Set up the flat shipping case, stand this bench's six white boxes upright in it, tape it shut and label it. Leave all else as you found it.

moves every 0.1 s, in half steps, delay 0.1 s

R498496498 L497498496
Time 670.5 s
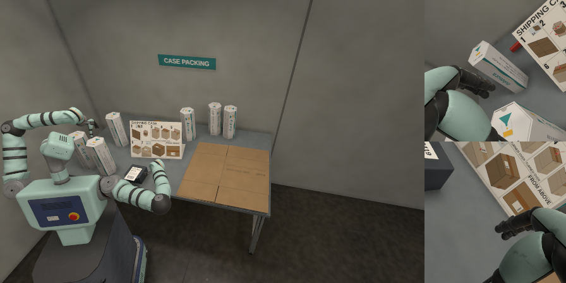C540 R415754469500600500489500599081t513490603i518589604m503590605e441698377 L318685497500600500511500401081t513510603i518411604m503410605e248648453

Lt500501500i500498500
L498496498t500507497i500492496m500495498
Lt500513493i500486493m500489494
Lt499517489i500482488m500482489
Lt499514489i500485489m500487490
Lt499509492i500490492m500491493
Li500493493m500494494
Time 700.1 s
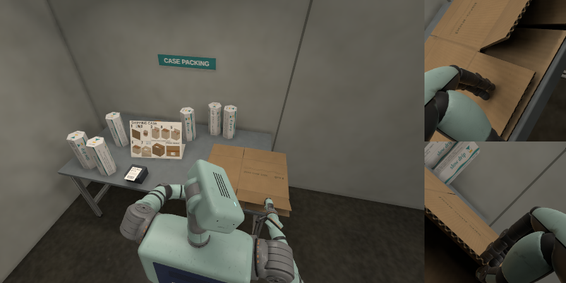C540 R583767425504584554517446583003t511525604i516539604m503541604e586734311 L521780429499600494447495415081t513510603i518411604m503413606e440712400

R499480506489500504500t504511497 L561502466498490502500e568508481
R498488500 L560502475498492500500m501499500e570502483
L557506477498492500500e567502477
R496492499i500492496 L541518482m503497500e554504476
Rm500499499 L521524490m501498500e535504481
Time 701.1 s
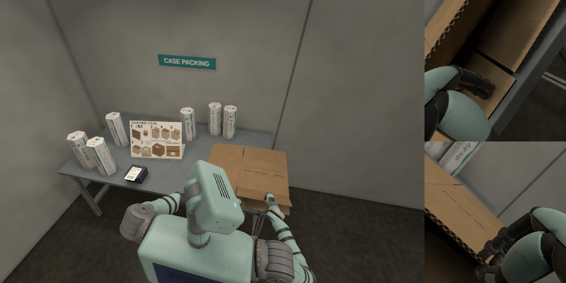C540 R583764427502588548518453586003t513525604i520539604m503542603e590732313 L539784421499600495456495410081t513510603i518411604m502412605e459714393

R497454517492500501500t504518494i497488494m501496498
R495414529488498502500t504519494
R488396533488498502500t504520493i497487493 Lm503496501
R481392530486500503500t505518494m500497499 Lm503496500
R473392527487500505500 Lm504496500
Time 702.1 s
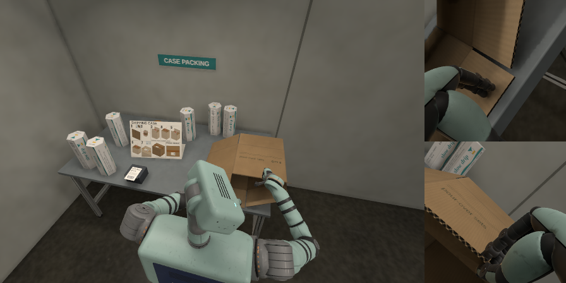C540 R572720439498595532519469593000t512526604i518539604m504539603e597715345 L539784421499600496456496410081t513510603i518411604m503407605e459714393

R427416524 Lm505502501
R420422521498500500500 Lm505503502
R412430520
R408436521 Lm504504502
R404446522
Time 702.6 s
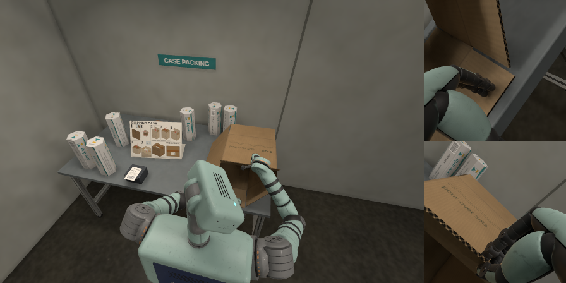C540 R551700445497595530520472594000t513527604i518539604m504539603e584707365 L539784422499600496456496410081t513510603i518411604m503407605e459714393

R400454523 Lm504505502
R398464521
R396474521e429466546 Lm504506502
R395482524e428466540 L499508496493500495500
R395490524e436458536 L498508500492500487500
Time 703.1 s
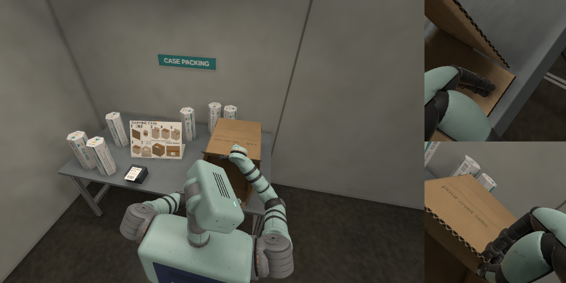C540 R524692452498596529520472594000t513527604i518539604m504540603e565699378 L539784422500600496457496410081t513510603i518411604m504408605e458715393

R394500522t506518494m500496498e453442533 L496508503488502480500m503506501
R396508521e459430532 L497510505487502474500
R400518523e450442526 L496512503486500470500
R404526522e432464515 L496514501486500468500
R408536521e422480506 L496514499486502466500m502500502
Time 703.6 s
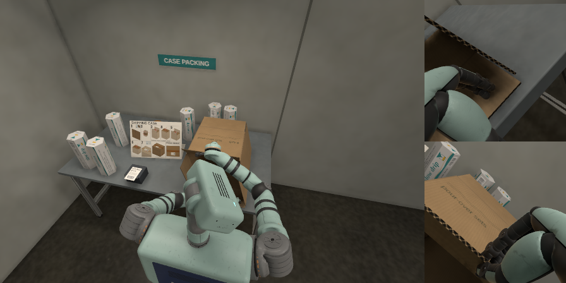C540 R496695459498596529520472594000t513527604i518538604m504539603e549685385 L539784424523597491457502410081t513510603i518411604m505414605e448718394

R414542518e423488500 L495516497486504468500m501499502
R438536507502500502500e446496496 L497514496488502478500
R470520493506498501500e486498499 L501512496490502492500m498498502
R521494472514498497500e545506502 L505510495496502511500m497498502
R564476449520498496500e587526498 L507508493499502527500m496497502
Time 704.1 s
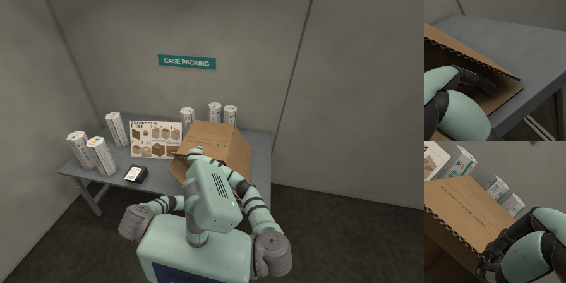C540 R480705461499594533519468593000t513527604i518538604m504539603e542684385 L538784424542590486457506410081t513510603i518411604m508413605e444720393

R584484436525498493500e603544487 L509506492500502535500
R583504434531498490500e595560472 L507506493503500536500m495497501
R568526441533500490500 L503506495502500530500m497497500
R552538450531500490500 L500502498499500527500m496498500
R534538463523500492500m500494496 L492482501499500527500m496498500
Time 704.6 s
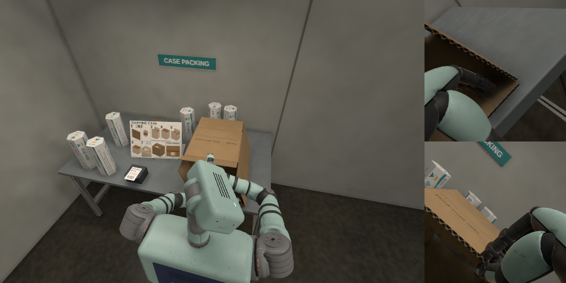C540 R499705446504581559514441580001t514526604i518539604m504541603e566698378 L540784423517598492457500410081t513510603i518411604m506410606e453716394

R520530476515500493500 L482458503500502524500m495499500
R510516486 L460442505501504518500m498501500
L432442509503506514500m501501499
L411452513501508508500e413476536
R499502496 L399462515500510502500e398472531
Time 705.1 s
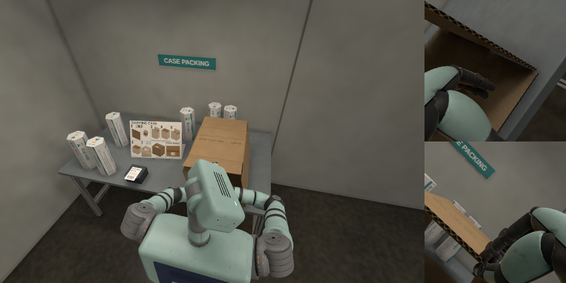C540 R503710442507573568511432572003t515525604i518539604m505542603e570701376 L528773425500600494454494411081t513510603i518411604m502410605e442710402

L397468515498512500500e394472522
L397470515500512500500e394470512
L396474511506512499500e395470503
R503502495498502500500t502519493 L398476509512514500500
L401482502520516498500
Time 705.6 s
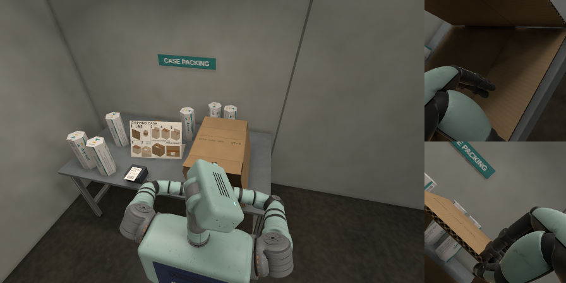C540 R503710442507573568511432572003t515525604i518539604m505542603e569701376 L500765429500600498445498417081t513510603i518411604m503410605e412703404

L402484500526518497500
L404488498530518496500
L404488498532518496500
L404488496532518496500
L402490498530518496500e418464440
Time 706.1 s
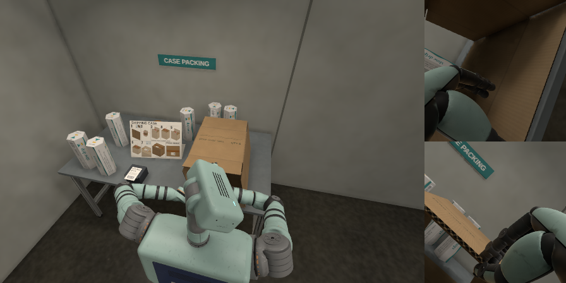C540 R503710442507573568512431572003t515525604i518539604m505542603e569701376 L474762431505597524432520430081t513510603i518411604m503410605e385697390

L401492506522522500500
L401494514513524504500
L398496523507524507500
L405494526504522509500
Rt502519494i498487494m499492496 L442496515501514506500
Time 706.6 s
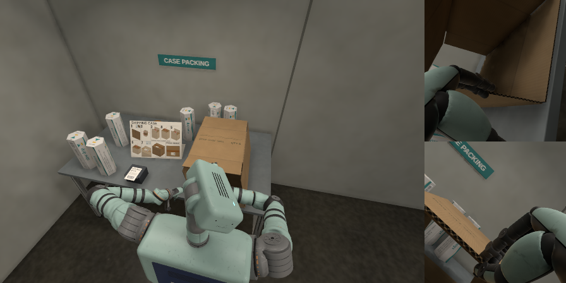C540 R503710442507573568512431572002t515525604i518539604m505542603e569701375 L446761435509593536418528449081t513510603i518411604m503410605e370683379

L482496503500504502500
hold
hold
hold
hold
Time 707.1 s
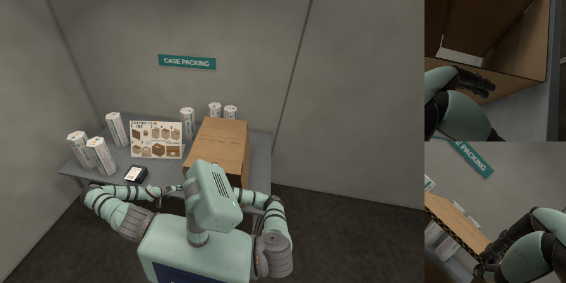C540 R503710442507573568512431572003t514525604i518539604m505541603e569701375 L442761437509593536416527453081t513510603i518411604m503410605e369682378

L504498499
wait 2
L502496498
hold
L502496498
Rt503527489i498484491m499490494 L511490514508502501500
R506500497t503529487i497483490m499489493 L525480546521508502500
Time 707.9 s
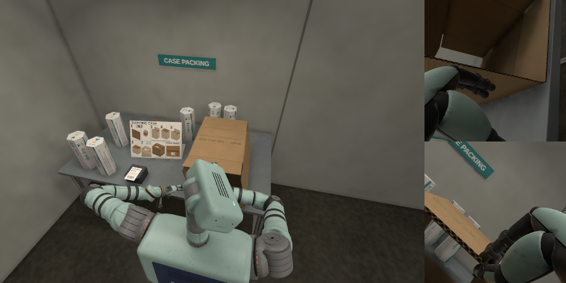C540 R503710442507573568512431572002t514525604i518539604m505541603e569701375 L443760438509592538416528454081t513510603i518411604m503410605e369683378

R521504492498498500500i497482490 L548478548525508502500
R544508486502496498500e548492487 L575484521516504499500e534526539
R552512482504496497500e554492482 L595492497506498497500
R544514486502498500500e539498482 L604496489501492496500
R530516488502500500500 L604498493499490496500
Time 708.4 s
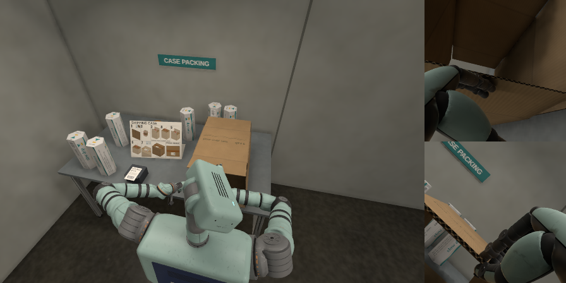C540 R511711440506569572509427568003t514525604i518539605m504541603e579700372 L463757444511586549416534458081t513510603i517413605m503410605e380691388

R522516490502500498500 L605500505499490494500i501497499
R517514493502500498500 L600498522499490492500i501496499m501499500
R511510496 L595498539499488492500
R509504496494502501500 L561496531i501496499
R509498496490502502500 L502496502500500500500m501497500
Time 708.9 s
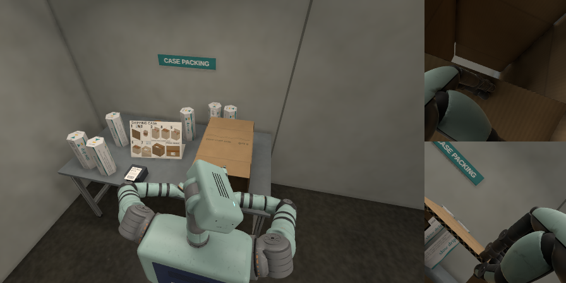C540 R515713439508565575508424565003t514525604i518539605m504542603e582701370 L487758451510587549422538450081t513510603i518411604m503413606e398701398

R511492496486500503500 L452494474501506504500e459478485
R511486496484500503500 L423494455501510506500m501497499e433468470
R511488494486500503500t501515495i498491495m500494497 L423496459501510504500m500499500e435470465
R511494496490500502500t500499500i500501500m500500501 L441498478500506502500e456476474
R512498498492502501500t500499500m500501500 L454500494500504502500m499501500e470478483
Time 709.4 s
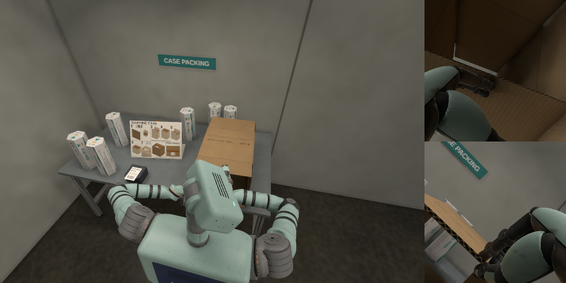C540 R517710439506571571509429570004t515523604i521539604m504541603e585698370 L471757443511586549418536455081t513510603i518410604m504409605e384695391

R511498496t499499500i497502501m500503501 L459498497501504504500i499501500e475480484
R511498496496500501500t499499500i499501501m500503500 L461498497501504504500e477482486
R509494496496500501500t500498500i500502501m500504500 L463494499500504502500
R513476492493496495500t499493500i500514501m500511501 L468492502501506504500t500507497i500491496m500494497
R518446487487488486500t499487499i500525498m500513501e529446505 L474488511501508506500t500511494i500485492m500488493
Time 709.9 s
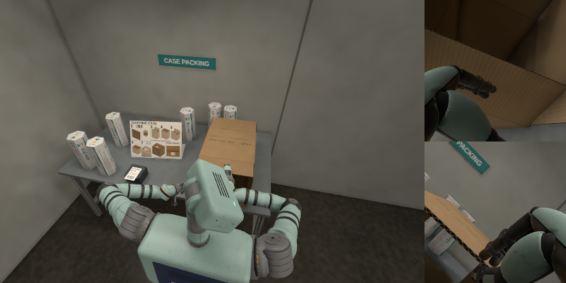C540 R520708438506574567508433574013t514520605i518545606m504547604e587696369 L461757443511586549415534459081t513511603i517413605m503409605e378689387

R521424482484482479500t499485499i499525498m500517501e538418507 L481486516501510506500t500516491i501480488m500485490
R523416480481480475500t499483500i499522499m500518501e537408503 L487484519501512506500t499516488i500482487m500486490
R536426485483480475500t500483500i500518500m500519501e544412488 L489482518501510506500t500511491m500489492
R556448494488478478500t500484500i500517501m499521501e560420462 L490480520501508506500
R577470500490476479500t500483496i500517499m499522500 L491482520501508506500t500502497m500497497
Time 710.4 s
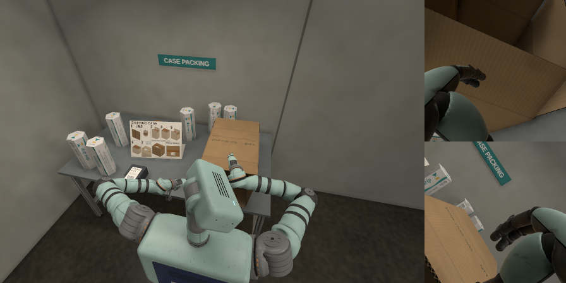C540 R529690434512581557479446581068t513496604i518579606m504575606e600673366 L456753449511587549410529468081t513531590i517391591m503390592e377682389

R597486506492474481500t500484494i500516495m500522496 L496480521501508504500
R608494512495472483500t500482491i500516492m500520492 L496478521501506504500t500500499
R608498512497472482500t498483488i500516490m500516490 L496478521501506504500
R606498513496472480500t499488490i500517488m500513490 L496480521501506504500
R604498513494472481500t500494494i500513490m500511492 L496480521501506504500
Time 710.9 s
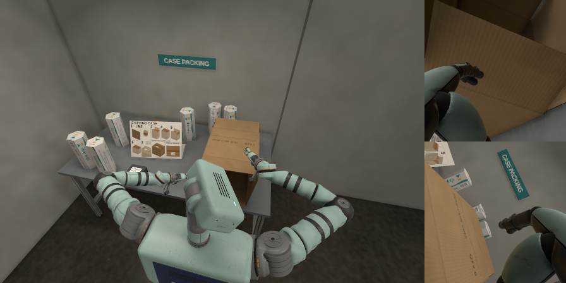C540 R557689438513582556449457574081t512471592i517602598m503603596e616661344 L455748455511587549407526474081t513531589i517390590m503390591e379675393

R600498512495472483500t501498497i500509492 L494480521501506504500
R594496511497474482500i500504496m500504497 L495482519
R581494509497478486500i500501498 L497484515500504502500
R546494506501488492500 L498490509
Re498492500
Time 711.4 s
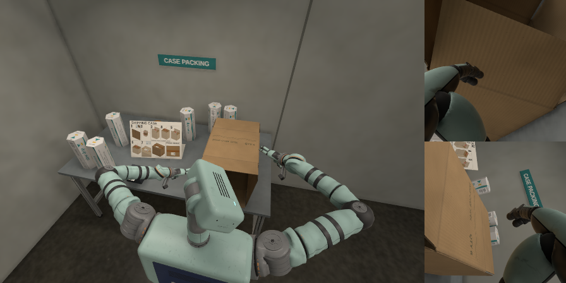C540 R580689441512582557430466563081t513469589i517610590m503610591e618650335 L454745460511587549405524479081t513531589i517390590m503389591e381670395

hold
R497496496
hold
hold
hold
R498498498
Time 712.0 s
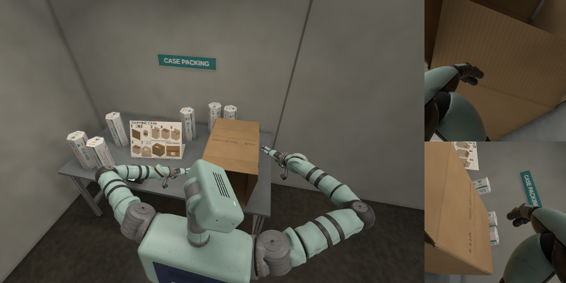C540 R580689441512582557430467563081t513469589i517610590m503611591e618649335 L454745460511587549405524478081t513531589i517390590m503389591e381670395

hold
R497498496 L497498496
hold
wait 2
R500496498 L500496500
L500494500
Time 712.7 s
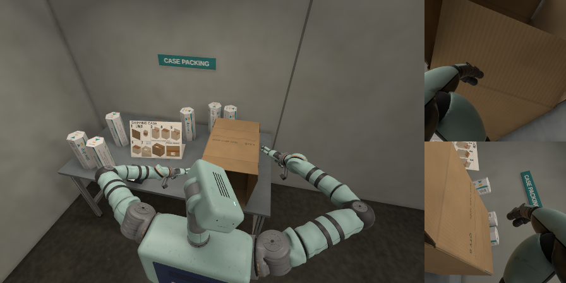C540 R580689441512582557430467563081t513469589i517610590m503611591e618649335 L454745460511587549405524478081t513531589i517390590m503389591e381670395

R497494496e500508502 Le498502502
Re500516502 L499496496502500500500e499502504
Re502522502 Le499502504
Re502520502 Le499500504
Re502522502 Le499500506
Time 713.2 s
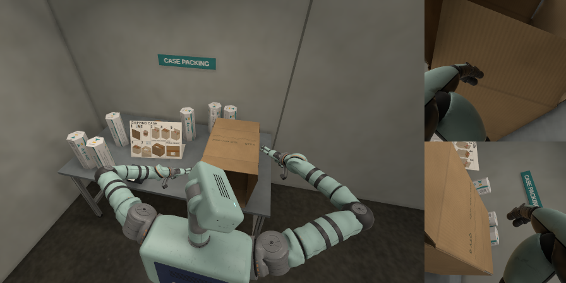C540 R580688441512582557430467563081t513469589i517610590m503611591e619653335 L454745460511586549405524479081t513531589i517390590m503389591e380671396

Re502528502 L500494498e499502506
Re503532504 Le499502504
R500494498e503532504 Le501502504
Re503532504 Le500502502
Re503536507 L500496498e502504502
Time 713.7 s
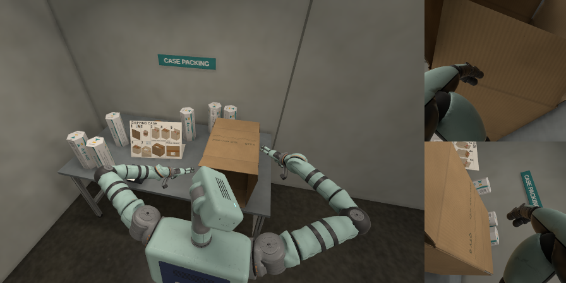C540 R580689441512582557430467563081t513469589i517610590m503611591e620661335 L454745460511586549405524479081t513531589i517390590m503389591e379671396

Re503534507 Le502504502
Re501530508 Le504504501
Re502534510 L500498498e504504501
R500498498e502534510 Le506504501
R500498498e502526510 Le506502499
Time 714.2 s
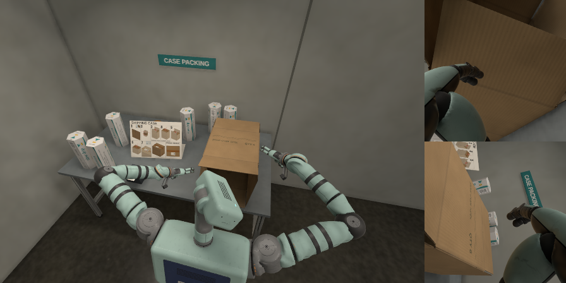C540 R580688441512582557430467563081t513469589i517610590m503611591e620670336 L454745460511586549405524479081t513531589i517390590m503389591e380672395

Re502522510 L500498498e504504501
R500496498e499514508 Le505502503
R500500498e499508508 L499498496
R500500498
hold
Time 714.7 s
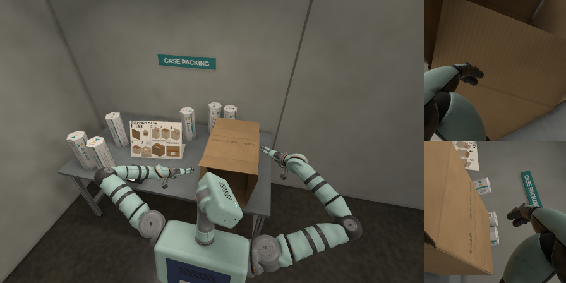C540 R580689441512582557430467563081t513469589i517610590m503611591e621674337 L454745460511586549405524479081t513531589i517390590m503389591e380672394

hold
L500498498
R499500494 L499498496 B501500500
R496498489 L498498490 B504500500
R495498485 L497498484 B507500500
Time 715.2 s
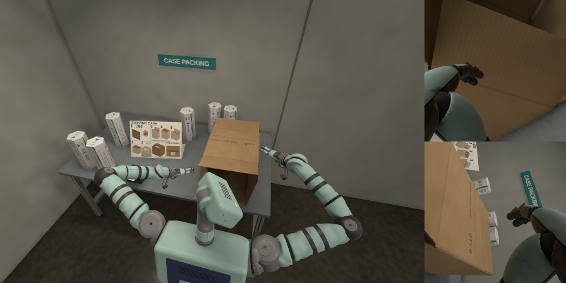C540 R579688440512581557430467563081t513469589i517610590m503611591e621674337 L454745460511586549405524479081t513531589i517390590m503389591e380672395

R495500483 L494498481 B510500500
R496500478 L494498477 B512500500
R493500475 L493498475 B513500500
R493498471 L493496473 B514500500
R493496471 L493496471 B514500499
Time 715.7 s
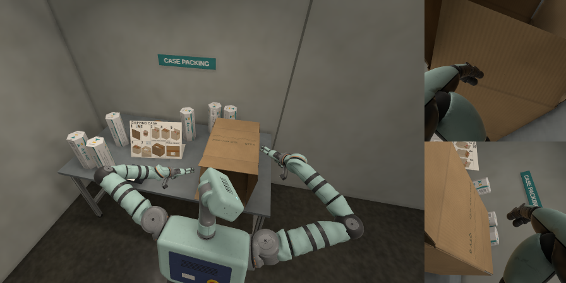C540 R580689441512581557430467563081t513469589i517610590m503611591e623673338 L454745460511586549405524479081t513531589i517390590m503389591e378672397

R493498475 L493498473 B512500499
R496498478 L494496479 B510500500
R496496480 L497494482 B509500500
R495496487 L497496486 B506500500
hold
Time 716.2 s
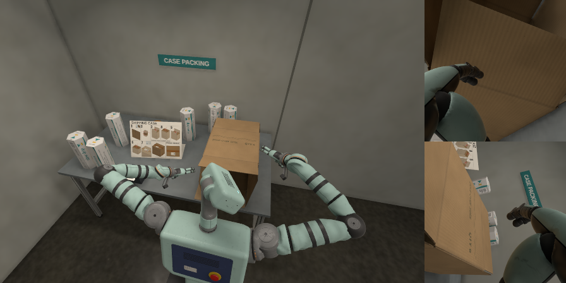C540 R580689441512581557430467563081t513469589i517610590m503611591e625673338 L454745461511586549405524479081t513531589i517390590m503389591e378672398

hold
R499496494
hold
hold
hold
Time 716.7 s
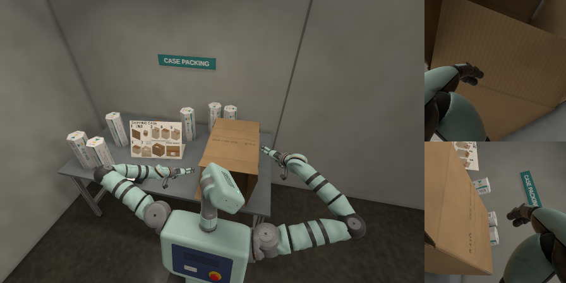C540 R580689441512581557430467563081t513469589i517610590m503611591e625673338 L454745460511586549405524479081t513531589i517390590m503389591e378672399

hold
hold
hold
hold
Le496512501
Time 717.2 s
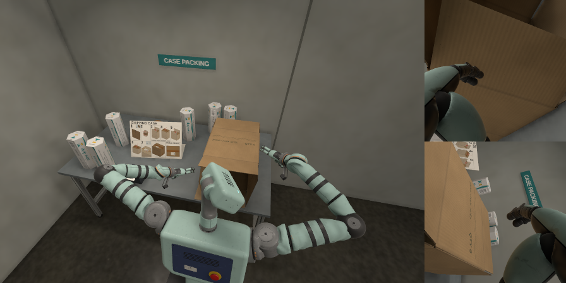C540 R580689441512582557430467563081t513469589i517610590m503611591e625673338 L454745460511586549405524479081t513531589i517390590m503389591e378672398

hold
Le493514497
hold
Le494518499
hold
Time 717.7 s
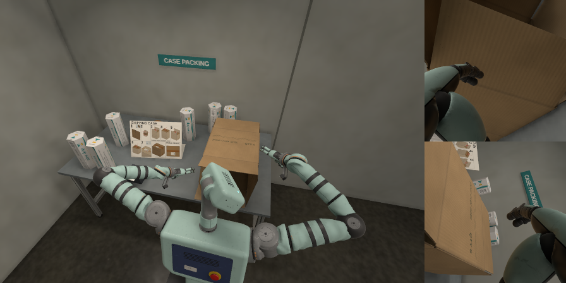C540 R580689441512582557430467563081t513469589i517610590m503611591e625673338 L454745461511586549405524479081t513531589i517390590m503389591e376676397

Le494516499
hold
Le494516499
hold
Le494516499
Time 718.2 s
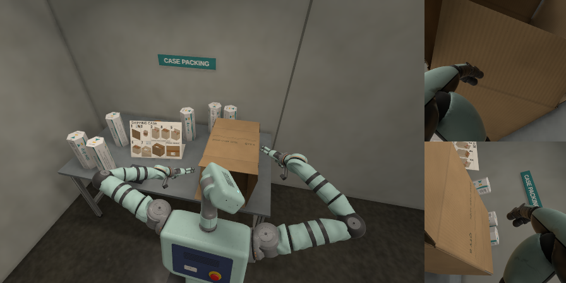C540 R580689441512582557430467563081t513469589i517610590m503611591e625673338 L454745460511587549405524479081t513531589i517390590m503389591e374680396

hold
Le494518499
Le494522499
Le494522499
hold
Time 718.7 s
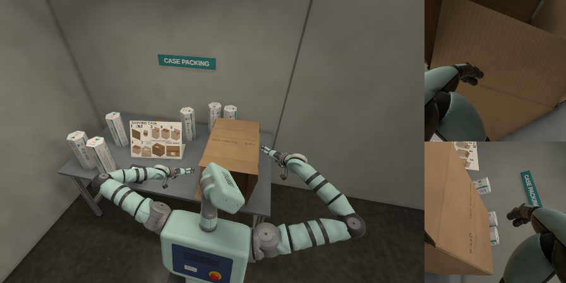C540 R580689441512582557430467563081t513469589i517610590m503611591e625673338 L454745460511587549405524479081t513531589i517390590m503389591e372684395

Le498514502
hold
hold
hold
hold
Re504514509
